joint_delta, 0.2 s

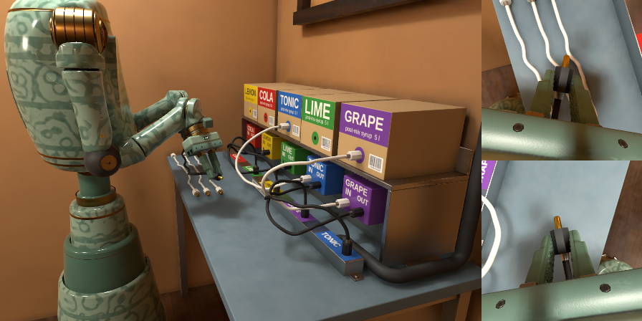R joints 2 3 -23 119 23 -142 127, 360 -237 932, 25 -48 -84, -88 -47 1, 20. L joints 2 2 -23 119 23 -143 127, 359 235 934, 25 48 -84, 88 -47 -1, 20. Torso joints 439. Base. Camera 150 -1160 1253, 29 91 -28, 95 -30 -1

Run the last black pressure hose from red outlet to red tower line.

R500500501499501501500480 L501499500499500500500480 B496536500
